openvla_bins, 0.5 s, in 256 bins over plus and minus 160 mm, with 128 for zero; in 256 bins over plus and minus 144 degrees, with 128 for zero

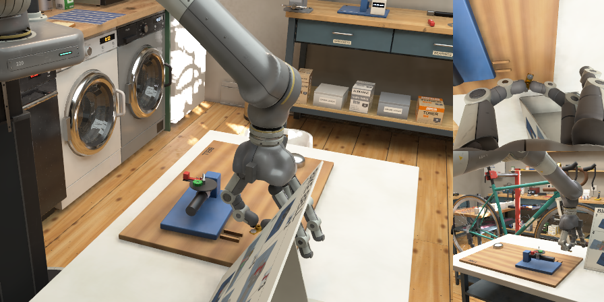R 63 140 1020, -4 91 42, 88 22 -41, 5, tips 0 -17 158, 30 105 172, 0 12 160, -30 104 172. Camera 1478, 4 -91 -42

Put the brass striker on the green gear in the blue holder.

76 64 173 128 118 124 0 128 128 128 128 126 129 128 128 128 128 125 129
